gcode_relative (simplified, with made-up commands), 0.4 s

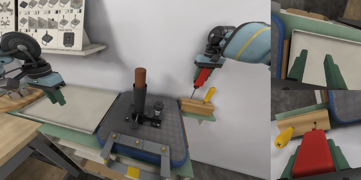R 645 -370 247, 2 1 -100, 25 97 1, 42. L 464 318 233, -1 1 -100, 26 96 0, 32. Base. Head 0 35. Camera 186 0 485, 82 0 -57, 0 -100 0

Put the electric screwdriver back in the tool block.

T1 G91 G1 X-1.7 Y0.2 Z-38.3 A0.0 B0.0 C0.0 S31.9
T2 G91 G1 X-19.2 Y-71.0 Z-24.8 A0.0 B0.0 C0.4 S31.9
